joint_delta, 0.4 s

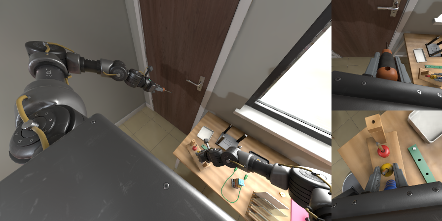R joints 60 11 -118 81 -24 -26 -93, 453 -2 68, 21 37 -91, 87 -49 0, 29. L joints 99 77 -123 116 -19 -19 -85, 552 415 383, 70 -25 -67, -34 -94 0, 32. Torso joints 941. Base. Camera 111 45 870, 50 36 -79, 59 -81 0

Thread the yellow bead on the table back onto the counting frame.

R498500499498503499498510 L500500500500501500500468 B500500500
